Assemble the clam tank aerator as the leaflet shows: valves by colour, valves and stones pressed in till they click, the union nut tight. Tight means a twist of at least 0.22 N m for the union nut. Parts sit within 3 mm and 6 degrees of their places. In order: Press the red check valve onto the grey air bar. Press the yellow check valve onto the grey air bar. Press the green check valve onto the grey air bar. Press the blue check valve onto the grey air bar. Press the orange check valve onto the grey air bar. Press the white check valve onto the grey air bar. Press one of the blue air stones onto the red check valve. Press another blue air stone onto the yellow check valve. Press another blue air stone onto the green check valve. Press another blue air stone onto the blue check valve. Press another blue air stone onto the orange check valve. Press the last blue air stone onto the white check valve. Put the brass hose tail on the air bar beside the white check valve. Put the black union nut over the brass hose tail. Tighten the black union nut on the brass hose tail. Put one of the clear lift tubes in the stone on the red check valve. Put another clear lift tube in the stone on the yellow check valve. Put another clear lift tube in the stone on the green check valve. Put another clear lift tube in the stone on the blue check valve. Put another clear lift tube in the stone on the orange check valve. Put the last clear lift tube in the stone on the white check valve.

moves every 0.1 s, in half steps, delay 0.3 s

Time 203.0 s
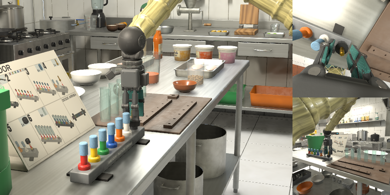C513 R488602625500600500519500598047e556486705

R500504500
hold
hold
R501498498500500500488
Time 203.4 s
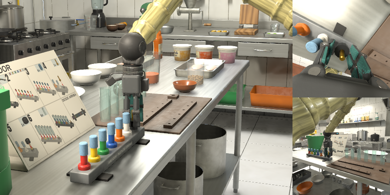C513 R488606625500600500515500599047e555487704

hold
R500500500
hold
hold
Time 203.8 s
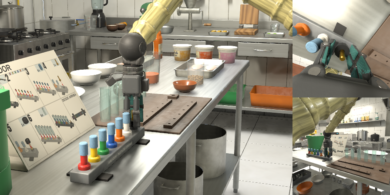C513 R488606625500600500515500599040e555487704

R499502497500500500494
R499502497500502500500
R499502497500516500500
R499502497500534500500
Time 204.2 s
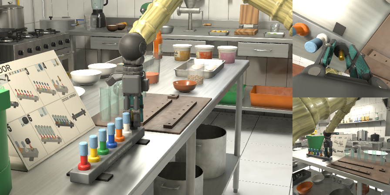C513 R488606625500600500515500599039e555487704

R499502497500566500500
R499502497500596500500e506466463
R499502497502606501500
R499502497502608501500
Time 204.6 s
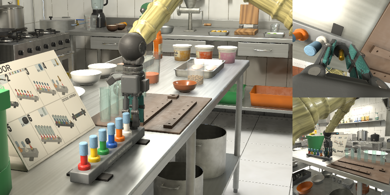C513 R488606625500600500534500594039e555486702

R499502497500608500500e509458443
R501502498501608498500
R501502498503608499500
R501502498503608499500e510462427
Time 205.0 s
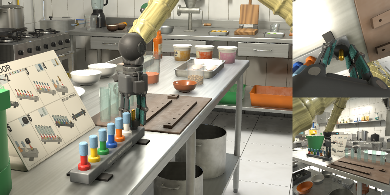C513 R488607625500600500592500540039e557477692

R501500498503608499500
R501500498501608498500
R501500498501608498500
R502500497503606499500
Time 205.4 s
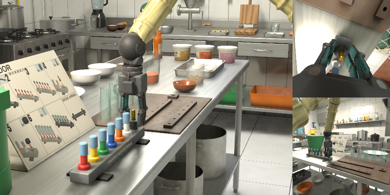C513 R488607625500600500591500459039e559468678

R504500498503608499500e513480420
R504500498501608498500
R504500498501606498500
R502500497501606498500
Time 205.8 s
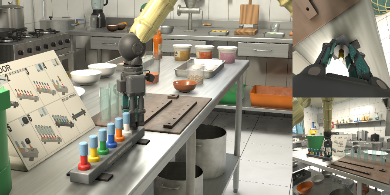C513 R488607625499600500531500405039e562461661

R502500497501608498500
R502500497501608498500
R502500497503608499500
R502500497503608499500
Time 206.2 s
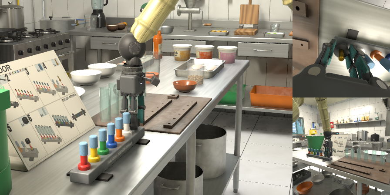C513 R488607625500600499451499413039e565458644

R501498496501606498500
R501498496501598498500
R501498496501560498500
R501498496501520498500
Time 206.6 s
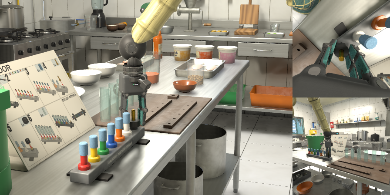C513 R488607625499600500402499478039e568459625

hold
hold
R501498496500498500510e497498508
R501498496498498499508e497496515
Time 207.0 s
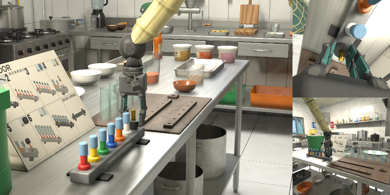C513 R488607625499600500401499516039e570461613

Re498496518
R501496496
hold
hold
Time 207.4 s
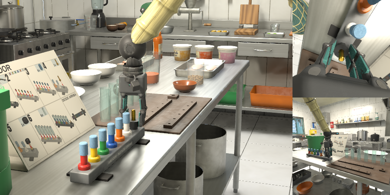C513 R488607625499600500401499516039e570461614

Re497498508
Re497498512
Re496496517
R500494500500492500500
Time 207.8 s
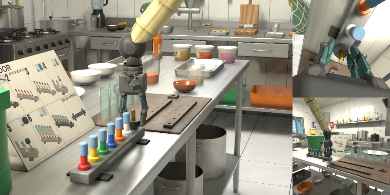C513 R488607624500600500401500515047e570461615

R500488500500484500500
R501480498500474500500
R501474498500462500500
R502482501500434500500
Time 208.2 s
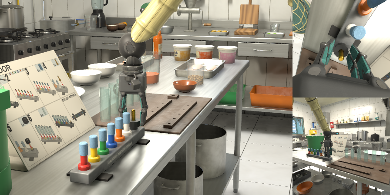C513 R488606625500600500401500511047e569460618

R500496500500408500500e490490575
R499500502500402500500
R499500502500406500500e489498563
R501498498500404500500
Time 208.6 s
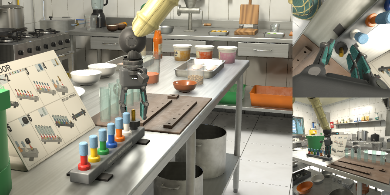C513 R488602624500600500404500470047e570456625

R502500497500398500500
R500502500498396499500
R499502502498396499500
R500500500500396500500
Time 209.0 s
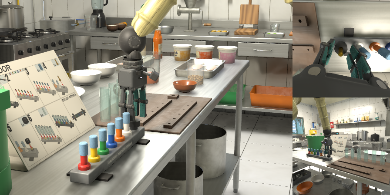C513 R488602624500600500451500413047e568456641

R502498497500394500500
R501498498498394499500
R500500500498396499500e484532585
R500502500498396499500
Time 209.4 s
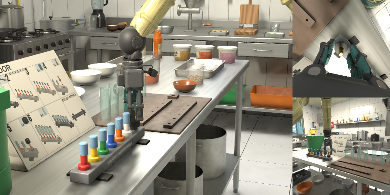C513 R488602625500600500530500405047e565458658

R501502498500394500500
R501500498500394500500
R501500498498396499500
R500500500498396499500e487546570
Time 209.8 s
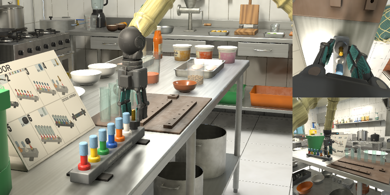C513 R488602625500600500590500457047e562465677

R500500500498394499500
R500500500498394499500
R501500498497394501500
R502500497497394501500e492544548
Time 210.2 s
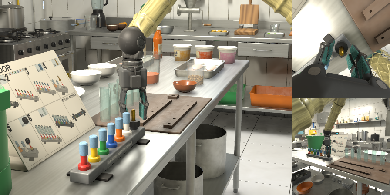C513 R488602625500600500593500536047e559474691

R501500498500396500500
R500512500500428500500
R501524498500472500500
R501524498500494500500
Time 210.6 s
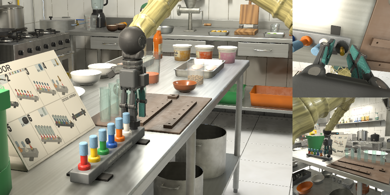C513 R488602624500600500537500593047e557483703

R500514500e495512504
R500506500
hold
hold
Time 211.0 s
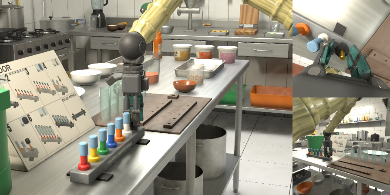C513 R488606624500600500515500599047e555488705

R501500498500500500488
hold
R500502500
hold
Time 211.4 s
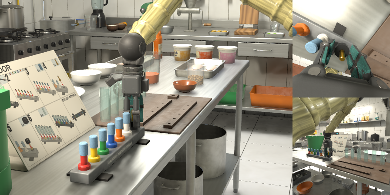C513 R488607624500600500515500599047e555489705

hold
R499502497500500500494
R499502497500506500500
R499502497500520500500
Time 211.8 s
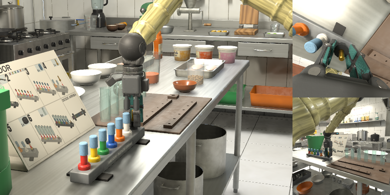C513 R488607625500600500515500599039e555489705

R499502497500540500500
R499502497500572500500
R499502497500598500500e506466466
R499502497502608501500
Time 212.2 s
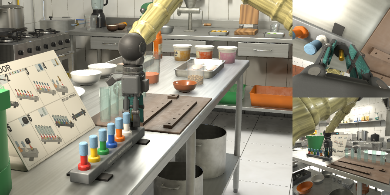C513 R488607625500600500526500597039e555488704

R499502497502610501500
R499502497502608501500e508458448
R501502498502608501500
R501502498500610500500
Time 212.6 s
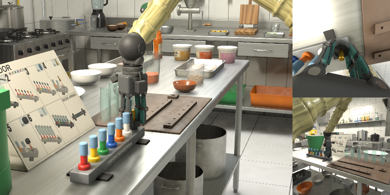C513 R488607625500600500584500555039e556481697

R501502498503610499500
R501502498503608499500
R501502498503608499500e511466426
R501502498503608499500
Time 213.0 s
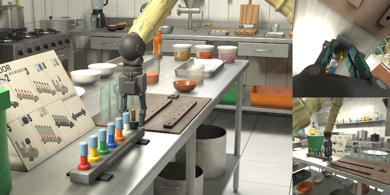C513 R488607625500600499597500475039e558472685

R501502498500610500500
R502502497502608501500
R502500497503608499500
R502500497501608498500
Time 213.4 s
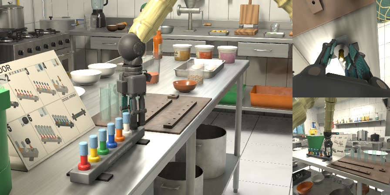C513 R488607625500600500547500412039e561464668

R502500497503608499500
R502500497503608499500e513494415
R502500497503608499500
R502500497501608498500
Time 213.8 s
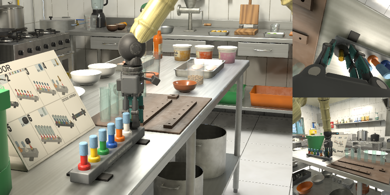C513 R488607625500600499466499406039e564459650

R502500497501608498500
R501500496503608499500
R501500496504594498500
R501500496501552498500
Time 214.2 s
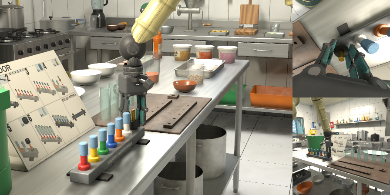C513 R488607625499600499408499462039e567458633

hold
hold
R499498497498500499510
R501498496498500499508
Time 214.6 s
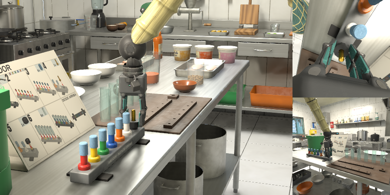C513 R488607625500600500401499515039e569461617

hold
R500498500
hold
hold
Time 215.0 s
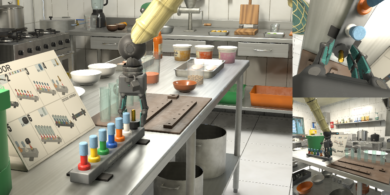C513 R488607624500600500401500516047e569461617

R500498500500498500500
R500494500500490500500
R500488500500482500500
R502478501500472500500
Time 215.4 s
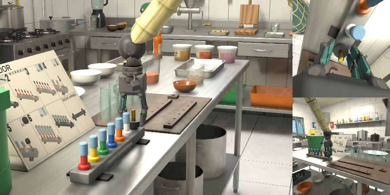C513 R488607624500600500401500515047e569460617

R503474499500458500500
R502484501500430500500e499484559
R500496500500404500500e488490579
R499502502500396500500
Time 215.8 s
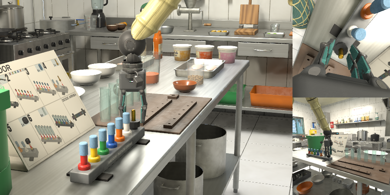C513 R488603625500600500400500498047e570458620

R500500500500394500500
R501498498498394499500
R501500498498394499500
R500502500500396500500e484512585
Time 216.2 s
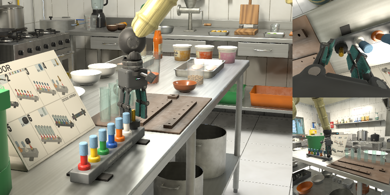C513 R488602625500600500427500432047e569456635

R500502500500396500500
R501500498498394499500
R501498498498396499500
R500500500498396499500
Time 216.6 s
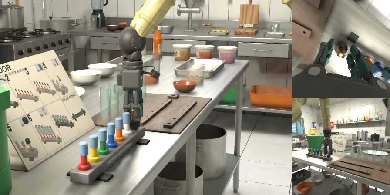C513 R488602625500600501500501400047e566457653

R500502500498394499500
R500500500499394502500
R501500498499394502500e487538573
R501500498498396499500
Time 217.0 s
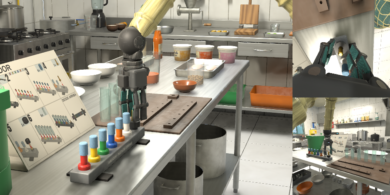C513 R488602625500600500573500431047e562462671

R500500500498396499500
R500502500500394500500
R501500498500394500500e489546555
R501498498498394499500
